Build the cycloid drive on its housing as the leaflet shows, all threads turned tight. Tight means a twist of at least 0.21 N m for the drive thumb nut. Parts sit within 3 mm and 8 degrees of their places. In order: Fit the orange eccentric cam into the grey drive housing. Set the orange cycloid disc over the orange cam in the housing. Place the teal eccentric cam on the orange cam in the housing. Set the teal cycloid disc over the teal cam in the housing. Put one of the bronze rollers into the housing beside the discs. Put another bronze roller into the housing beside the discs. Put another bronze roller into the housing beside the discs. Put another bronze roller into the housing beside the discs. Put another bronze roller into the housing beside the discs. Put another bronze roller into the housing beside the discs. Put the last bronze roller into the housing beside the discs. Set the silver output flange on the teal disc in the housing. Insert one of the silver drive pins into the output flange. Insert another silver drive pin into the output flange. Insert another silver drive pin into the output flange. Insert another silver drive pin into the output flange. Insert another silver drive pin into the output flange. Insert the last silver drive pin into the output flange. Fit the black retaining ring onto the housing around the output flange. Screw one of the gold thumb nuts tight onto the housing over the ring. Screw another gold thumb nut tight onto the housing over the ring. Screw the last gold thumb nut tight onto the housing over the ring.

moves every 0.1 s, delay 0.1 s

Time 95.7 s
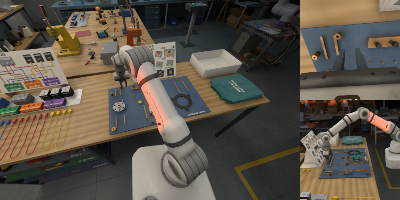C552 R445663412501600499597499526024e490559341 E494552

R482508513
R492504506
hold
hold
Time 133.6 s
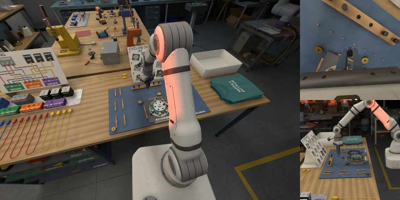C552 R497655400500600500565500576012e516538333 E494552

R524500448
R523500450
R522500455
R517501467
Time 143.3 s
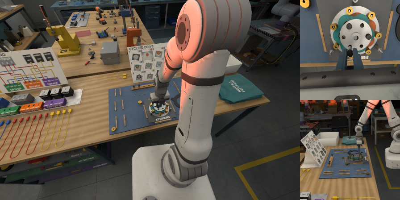C552 R515656356500600500595500530012e526520305 E494552

hold
R500502500
R501504500
R501505500
R500504500
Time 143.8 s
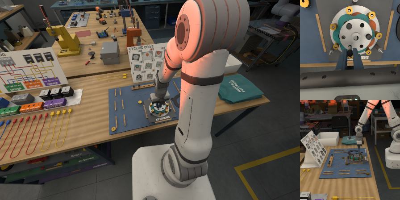C552 R515657356500600500595500530012e526520306 E494552

hold
R500501500
hold
hold
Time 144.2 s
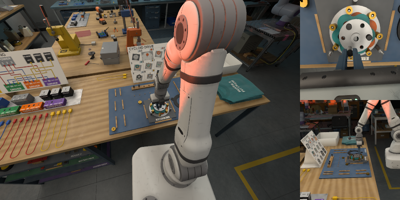C552 R515658356500600500595500530012e526521307 E494552

R500504500
R500509500
R500512500
R500511500
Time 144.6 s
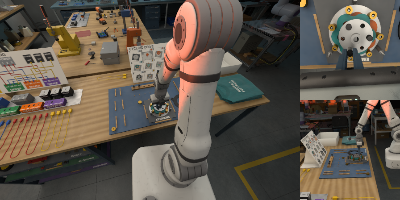C552 R515660357500600500595500530012e525522309 E494552

R500509499
R500507500
R500504500
hold
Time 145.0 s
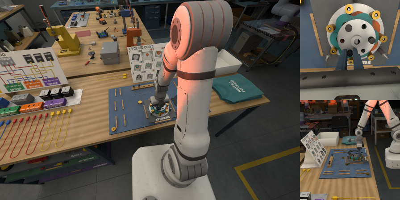C552 R515664356500600500595500530012e525523313 E494552

hold
R500501500500500500510
hold
hold
hold
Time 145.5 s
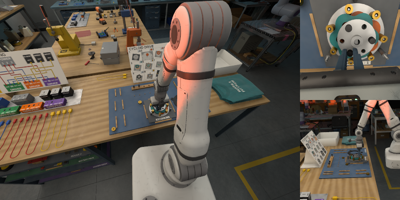C552 R515665356500600500595500530018e524524313 E494552

hold
hold
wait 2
R500496500
R500492500
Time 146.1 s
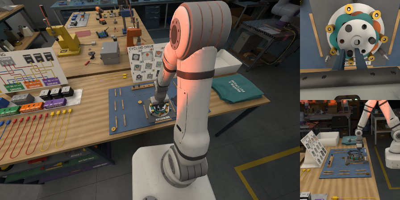C552 R515665356500600500595500530022e524524313 E494552

R500488500
R498487503
R493490512500499500500
R487495521
